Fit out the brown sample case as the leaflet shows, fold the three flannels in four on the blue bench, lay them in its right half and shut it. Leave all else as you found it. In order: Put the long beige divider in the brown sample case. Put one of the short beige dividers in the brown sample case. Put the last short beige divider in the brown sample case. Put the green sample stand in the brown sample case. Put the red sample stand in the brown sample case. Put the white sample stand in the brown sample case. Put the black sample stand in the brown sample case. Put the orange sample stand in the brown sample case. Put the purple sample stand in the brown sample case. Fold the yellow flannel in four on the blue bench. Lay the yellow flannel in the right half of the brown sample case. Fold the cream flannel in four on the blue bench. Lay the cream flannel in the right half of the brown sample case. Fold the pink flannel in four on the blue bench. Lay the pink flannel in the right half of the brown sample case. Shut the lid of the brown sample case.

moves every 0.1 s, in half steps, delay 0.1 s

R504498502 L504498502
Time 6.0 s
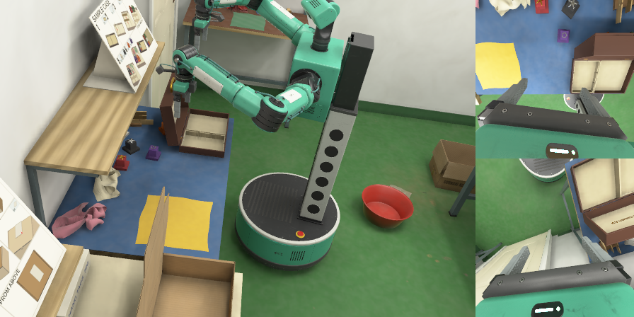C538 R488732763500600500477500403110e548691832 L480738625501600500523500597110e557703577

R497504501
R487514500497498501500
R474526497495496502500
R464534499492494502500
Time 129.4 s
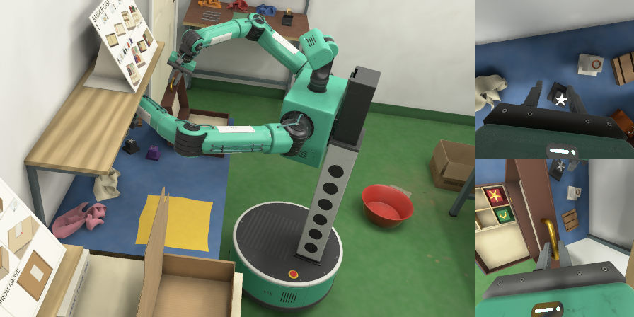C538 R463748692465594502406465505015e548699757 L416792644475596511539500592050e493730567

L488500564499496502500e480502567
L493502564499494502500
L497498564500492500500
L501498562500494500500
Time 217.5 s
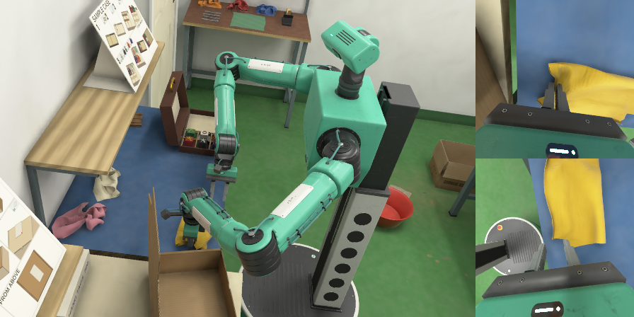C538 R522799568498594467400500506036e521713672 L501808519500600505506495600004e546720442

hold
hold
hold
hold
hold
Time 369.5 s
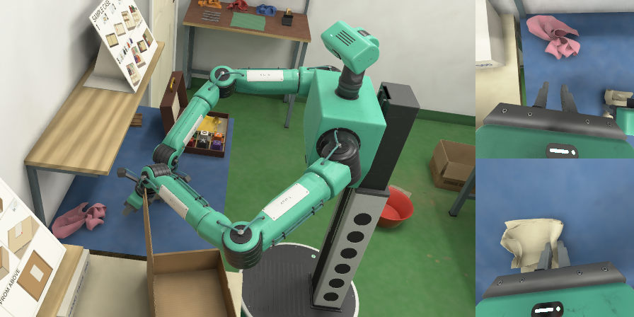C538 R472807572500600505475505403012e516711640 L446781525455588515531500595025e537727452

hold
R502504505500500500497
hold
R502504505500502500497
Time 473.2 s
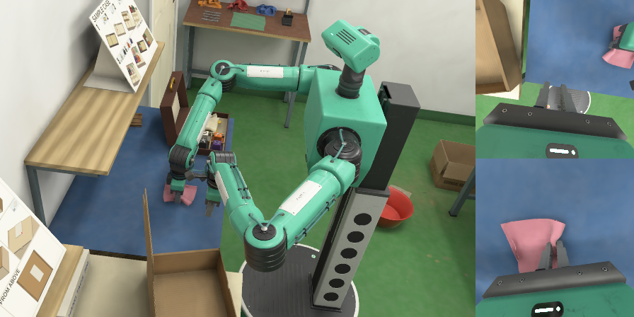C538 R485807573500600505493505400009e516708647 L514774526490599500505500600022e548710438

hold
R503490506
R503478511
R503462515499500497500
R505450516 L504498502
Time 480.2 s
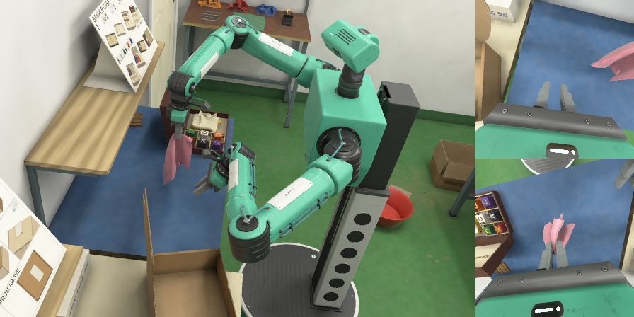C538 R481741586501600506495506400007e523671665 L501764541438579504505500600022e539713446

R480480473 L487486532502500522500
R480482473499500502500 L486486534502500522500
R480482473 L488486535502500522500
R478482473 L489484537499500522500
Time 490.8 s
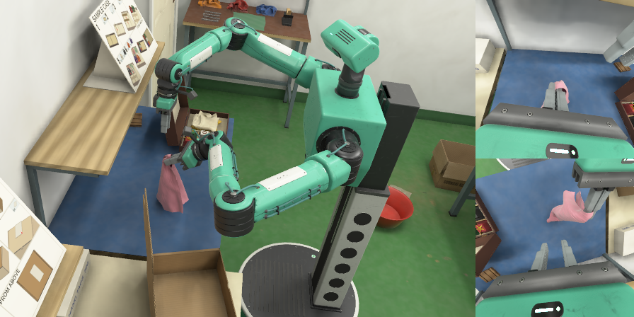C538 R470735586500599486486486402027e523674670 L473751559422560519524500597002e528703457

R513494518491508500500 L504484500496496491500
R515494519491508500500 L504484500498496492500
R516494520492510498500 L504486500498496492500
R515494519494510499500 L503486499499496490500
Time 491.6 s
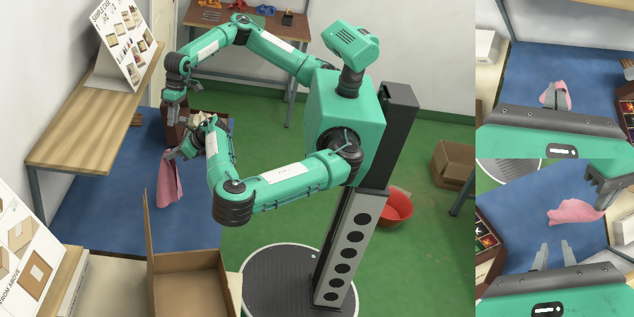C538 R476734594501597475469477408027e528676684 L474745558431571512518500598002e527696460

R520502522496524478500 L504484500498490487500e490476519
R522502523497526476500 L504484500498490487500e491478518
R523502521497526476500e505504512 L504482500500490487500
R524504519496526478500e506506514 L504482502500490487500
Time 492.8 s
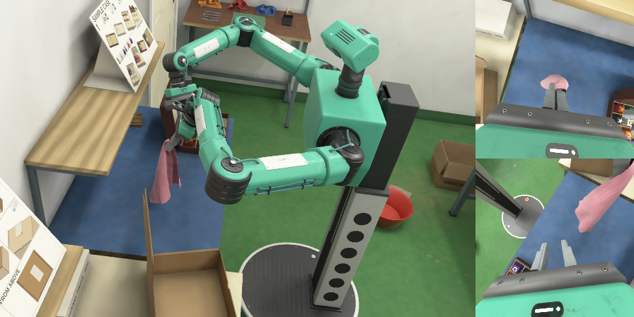C538 R488738605529586457418499443027e534683698 L475735558455589498495500600002e522687469

R519512503480530494500 L504482500504482484500
R519514503480530494500e527526542 L504482500504482484500
R518514501480530494500e530522541 L504482500504482484500
R519518499481530497500 L504482500504482484500
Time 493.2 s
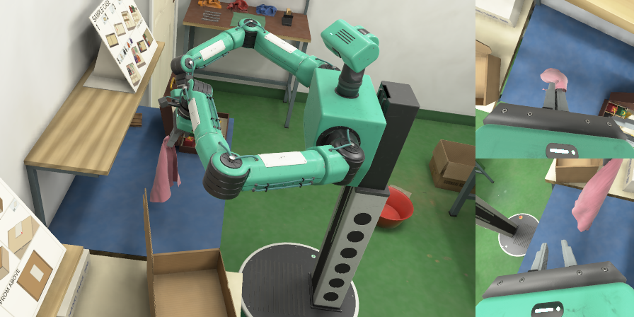C538 R492741605521577440407496463027e541688708 L475731558467594495482498598002e521685472

R519520499481530497500 L504482497503484486500
R518520501480528494500 L504482497503484486500
R516520500480528494500 L504484500504482484500
R515520497482530495500 L504484500504482484500
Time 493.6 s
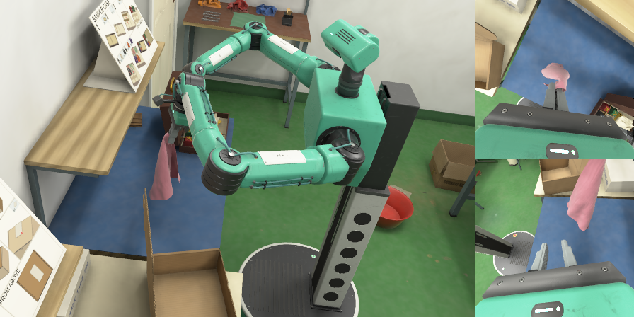C538 R495745605511569428402496482027e547692715 L476728558477597494471499596002e520684474

R516520495482530495500 L505484498504484484500
R516520495481528497500 L505484498504482484500
R513520493482528499500 L507486499506482485500
R512520491483526502500 L506488501508480486500
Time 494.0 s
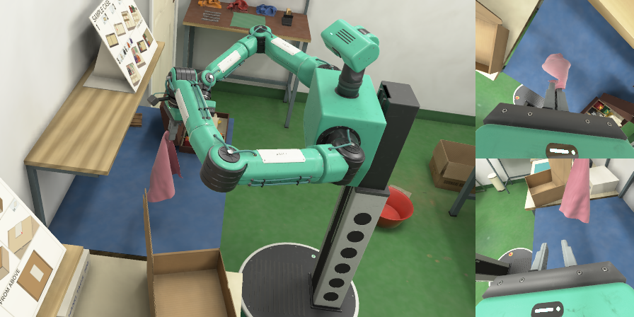C538 R498751604494557418400499507027e555699722 L477725558491600496457500590002e519684476

R511520488486526504500 L504488500509480487500
R509520484486526504500 L504488500509480487500e500500500
R508518481486526506500 L504488497511480488500e501500498
R507520479486524506500 L504488497510480490500
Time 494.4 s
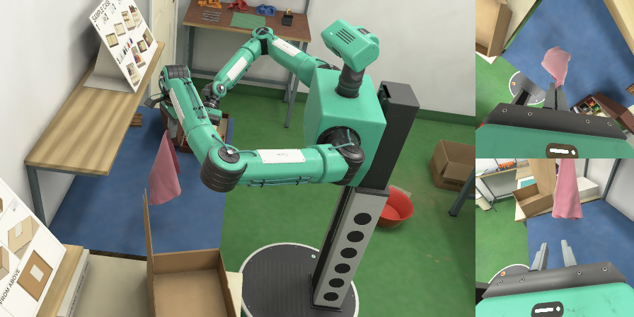C538 R499755602478548415403498524027e558701724 L477723559500600501445499584002e519684476

R507520474486524506500 L504490497511480488500
R506520472485524508500e448446454 L504490497509480487500
R505518469485526508500e443456449 L504490497509480487500
R504520471486526506500e451496456 L504490497511480488500
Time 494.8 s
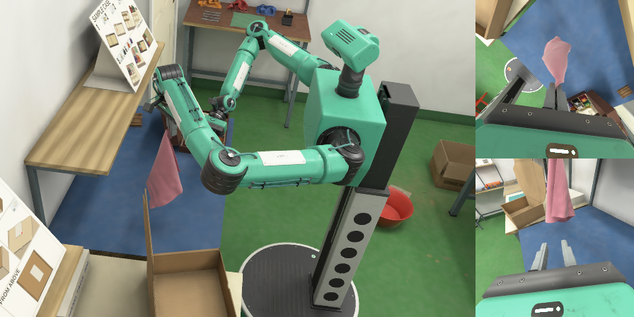C538 R500760597461537416409497541027e552693719 L477721558509599509433499574002e519685475

R504520472488524505500e462528466 L504490497510480490500
R503520474488522505500e470548475 L504490500507482490500
R502514479491518504500e482554483 L504492500506486492500
R502510483494514503500 L503496499506490494500
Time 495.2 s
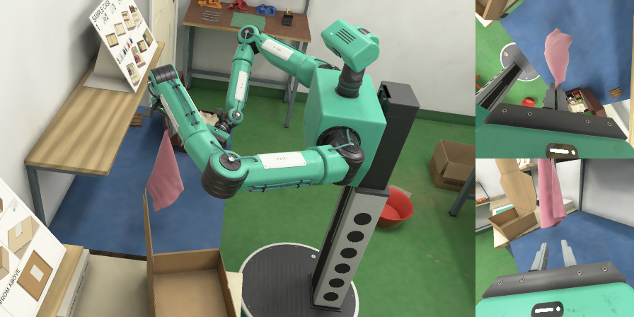C538 R500764591446528421417499556027e543696711 L478719558514597518423500564002e520686473

R503504490496508503500
hold
L503498499500500500500
hold
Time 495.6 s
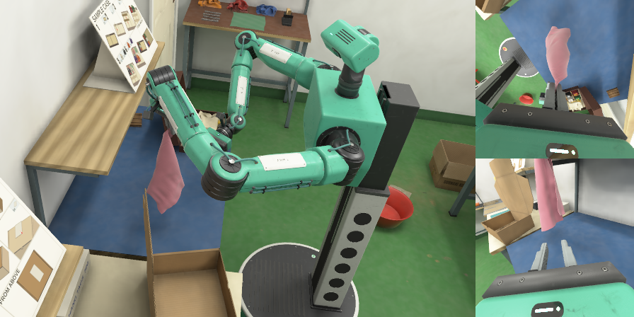C538 R501765589441526423420499561027e541701709 L478719558516597520421500562002e520687472

hold
hold
R501498498
L504498497
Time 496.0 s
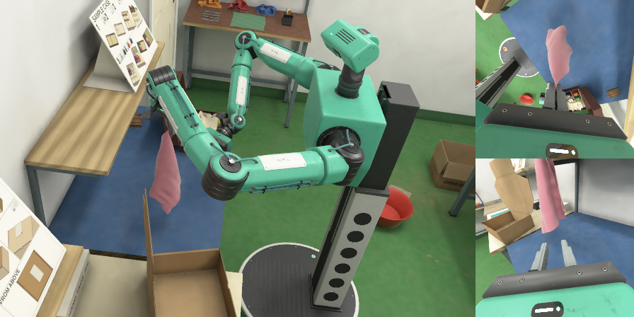C538 R500765589441526423420499561027e541701709 L478719558516597520421500562002e520687472

R502498496
L503498499
hold
hold
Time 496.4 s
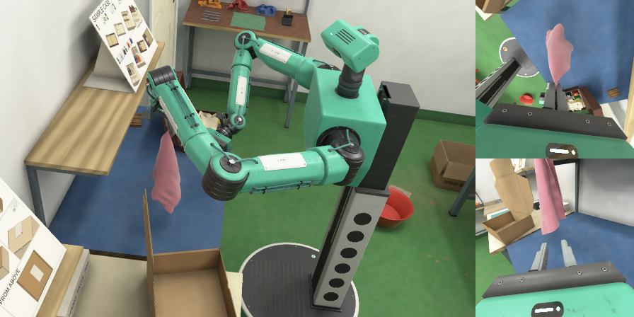C538 R500765589441526423420499560027e541701709 L478719558516597520421500562002e520687472

hold
hold
hold
hold
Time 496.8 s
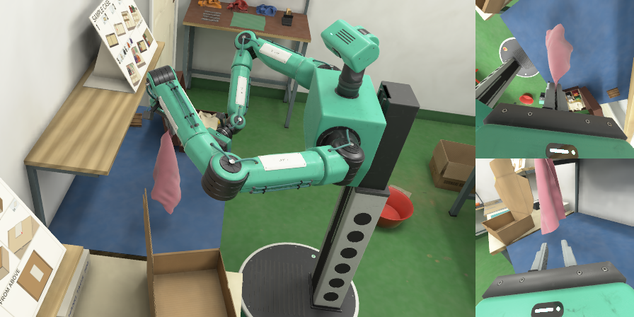C538 R500765589441526423420499560027e541701709 L478719558516597520421500562002e520687472

hold
hold
hold
hold
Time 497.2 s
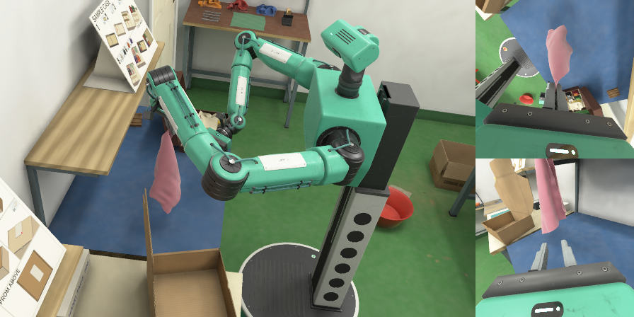C538 R500765589441526423420499560027e541701709 L478719558516597520421500562002e520687472

hold
hold
hold
hold
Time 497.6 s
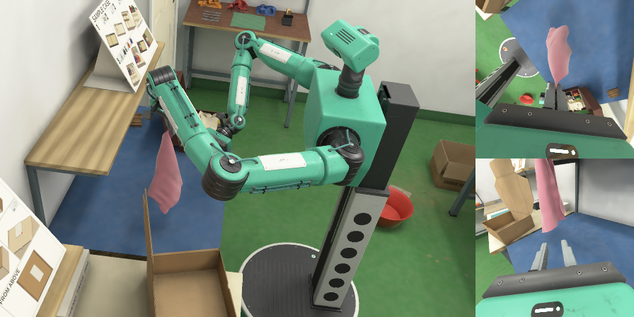C538 R500765589441526423420499560027e541701709 L478719558516597520421500562002e520687472

hold
hold
hold
hold
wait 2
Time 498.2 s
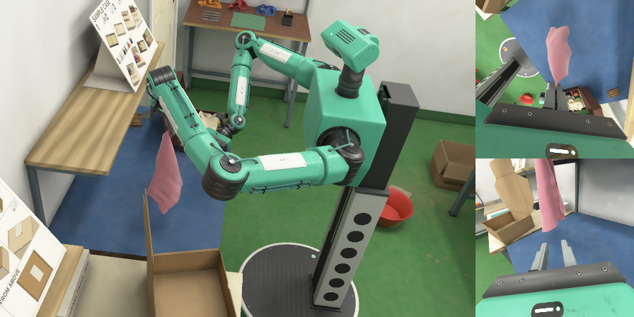C538 R500765589441526423420499560027e541701709 L478719558516597520421500562002e520687472

hold
hold
hold
hold
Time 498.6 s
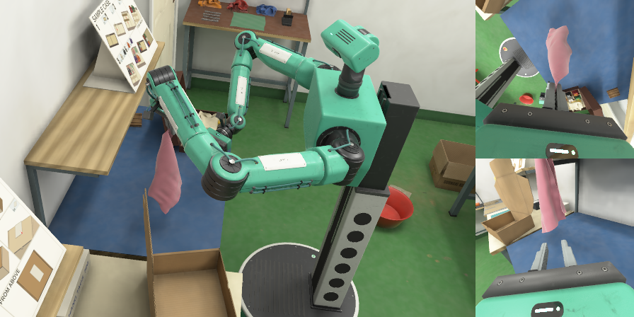C538 R500765589441526423420499560027e541701709 L478719558516597520421500562002e520687472

hold
hold
hold
hold
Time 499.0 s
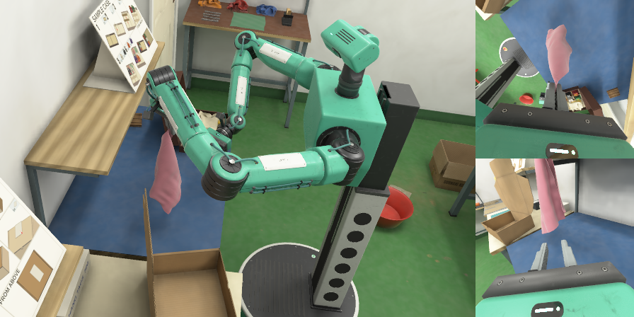C538 R500765589441526423420499560027e541701709 L478719558516597520421500562002e520687472

hold
hold
hold
hold
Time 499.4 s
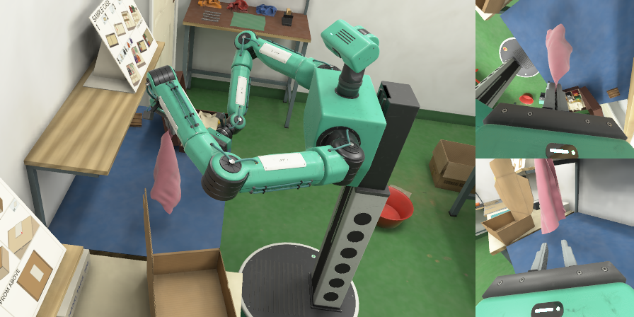C538 R500765589441526423420499560027e541701709 L478719558516597520421500562002e520687472

hold
hold
R493498501498496499496
R482496499497494501500
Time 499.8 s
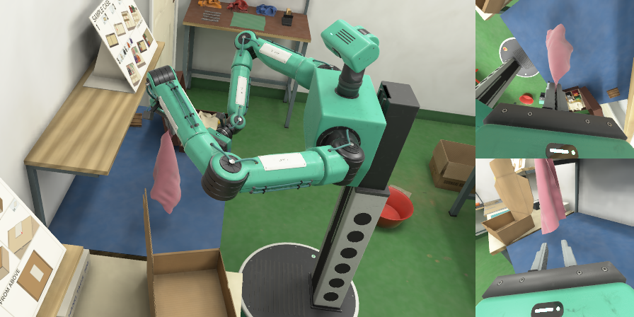C538 R500765589442526422420500560023e541702709 L478719558516597520421500562002e520687472

R472496496497492501496
R465494493497488501500
R460494490496486503500
R459494487496484503500
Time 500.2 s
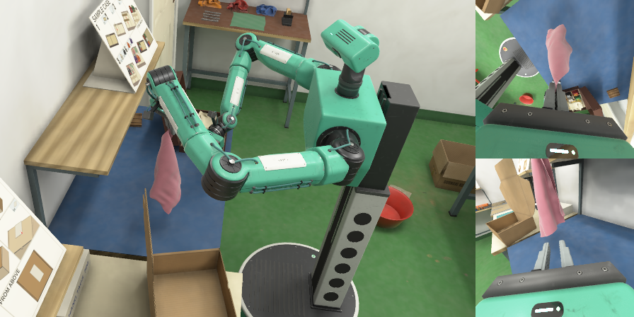C538 R492765587449523417415500553019e543706711 L478719558516597520421500562002e520687472

R463492485497484501500
R465492486497486501500e515574501
R467492485496488503500e511566497
R471496487499492502500e491524484
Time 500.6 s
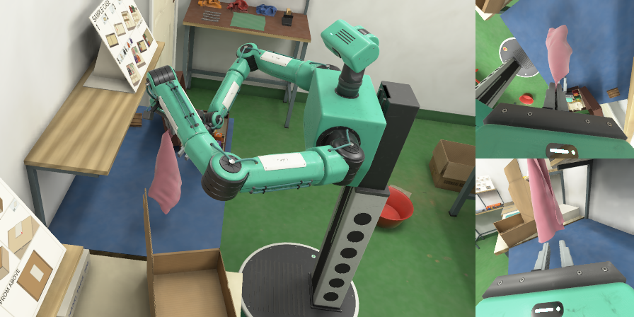C538 R484764584458521412410501543019e545719711 L478719558516597520421500562002e520687472

R474494481499494502500e466472470
R470490475496494503500e450444457
R467488469496492503500e448444449
R467490464497492501500e451454444
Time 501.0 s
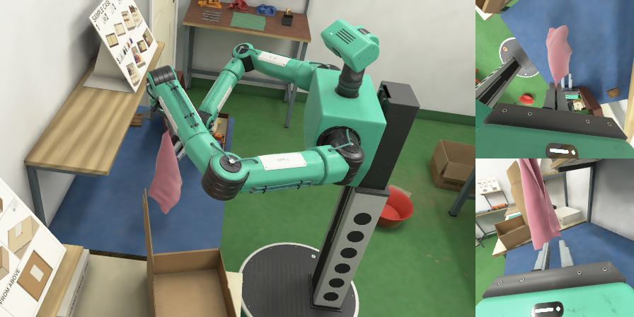C538 R477763581461519410408500540019e540714706 L478719558516597520421500562002e520687472

R472492462497494501500
R477494463
R481496463499498502500
R487498461
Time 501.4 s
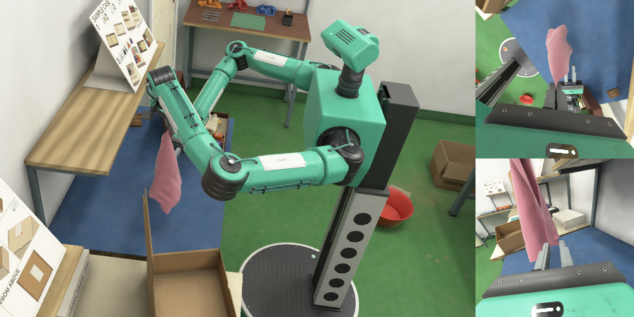C538 R471762573465517408407500536019e531708696 L478719558516597520421500562002e520687472

R490500463500500500500
R493502471
R494500481
R500498491
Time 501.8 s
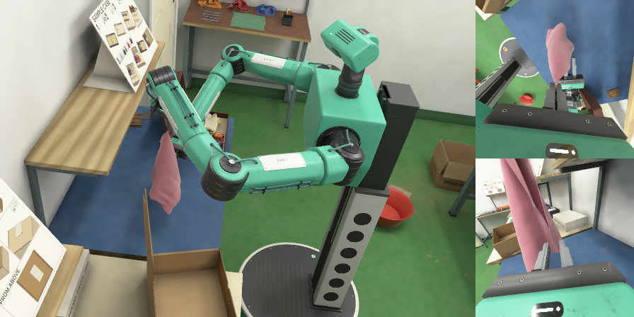C538 R468762565465517408406500535019e527710688 L478719558516597520421500562002e520687472

hold
hold
R502498501
hold
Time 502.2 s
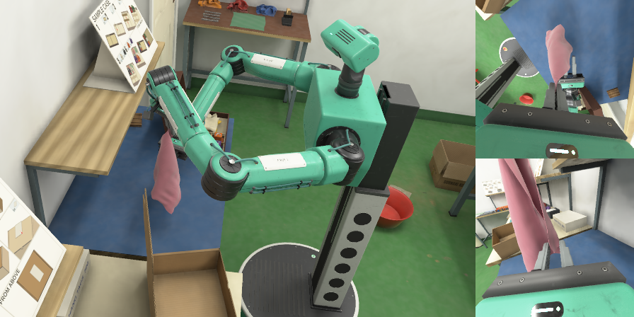C538 R468762565465517408407500536019e527711688 L478719558516597520421500562002e520687472

hold
hold
hold
hold
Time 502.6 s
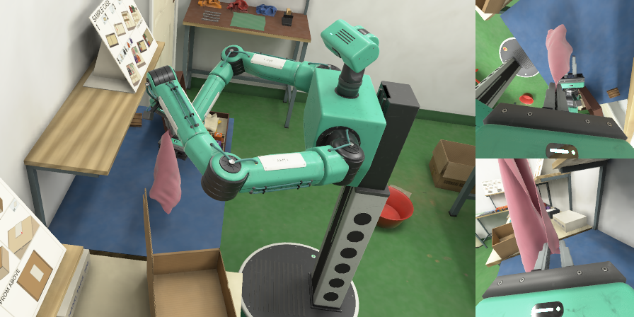C538 R468762565465517408407500536019e527710688 L478719558516597520421500562002e520687472

hold
hold
hold
hold
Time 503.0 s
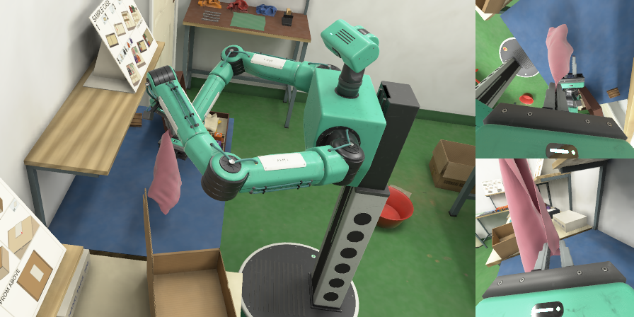C538 R468762565465517408407500536019e527710688 L478719558516597520421500562002e520687472

hold
R503498499500500500495
hold
R503498499500500500495
hold
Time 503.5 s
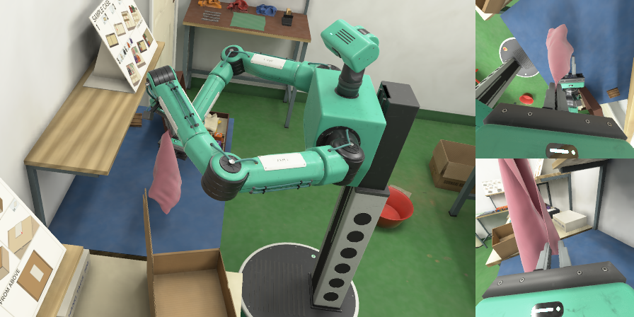C538 R468762565465517408407500536009e527710688 L478719558516597520421500562002e520687472

R504498500500500500497
hold
R502498501500500500497
R502498501
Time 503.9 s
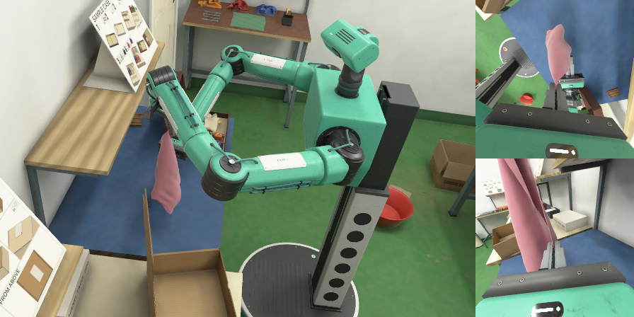C538 R468762565465517408407500536001e527710688 L478719558516597520421500562002e520687472

hold
hold
hold
R503498499500500500504
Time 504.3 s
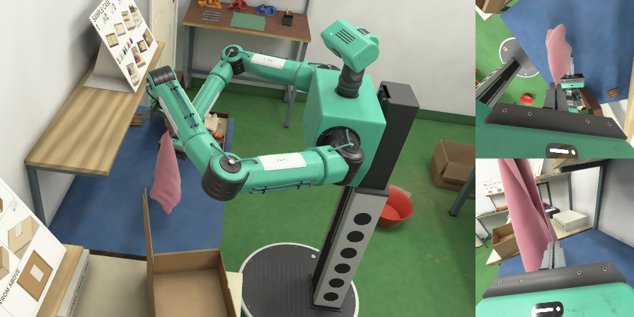C538 R468762565465517408406500535001e527710688 L478719558516597520421500562002e520687472

hold
hold
hold
hold
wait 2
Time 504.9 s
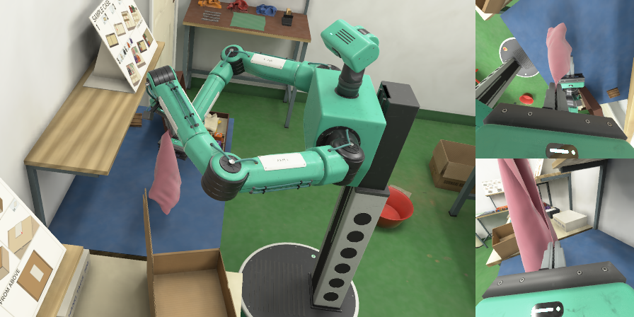C538 R468762565465518408406501535001e527710688 L478719558516597520421500562002e520687472

R504498500
hold
R504498502
hold
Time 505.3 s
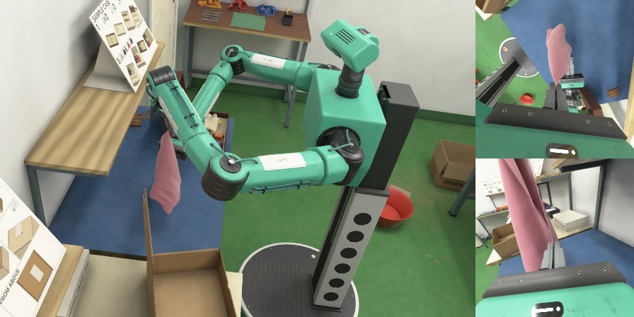C538 R468762565465518408406501535001e527710688 L478719558516597520421500562002e520687472

hold
hold
R505498503499502502500 L503498499500506500500
R507498504499504502500 L504500497500512500500
